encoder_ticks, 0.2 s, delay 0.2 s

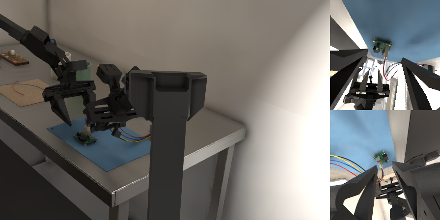R joints 53 12 101 43 40 -57, 294 -14 75, -3 69 -73, -99 9 12, 29. L joints 38 9 115 62 46 -97, 319 98 46, -9 -74 -67, 99 -10 -3, 65. Camera -224 -704 520, 68 61 -41, 70 -71 9
2649,2185,3198,2542,2498,1398,29,2485,2148,3352,2750,2575,939,65

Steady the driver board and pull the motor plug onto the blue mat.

2649,2185,3198,2542,2497,1398,29,2532,2148,3392,2832,2481,902,59
